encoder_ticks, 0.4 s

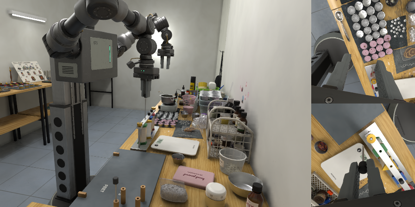R joints 116 26 -112 116 -71 16 105, 471 -182 279, 0 -1 -100, -96 28 0, 14. L joints 146 48 -131 129 -72 30 -132, 401 349 370, 0 0 -100, 92 -40 0, 40. Torso joints 757. Base. Camera 803 -1037 461, -31 92 -24, 95 32 4
3366,2341,779,3372,1237,2233,3243,14,3706,2599,558,3511,1224,2384,548,40,757,0,0,2048

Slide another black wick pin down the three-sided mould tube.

3338,2190,832,3374,1257,2222,3408,0,3706,2599,558,3510,1224,2384,548,40,757,0,0,2048
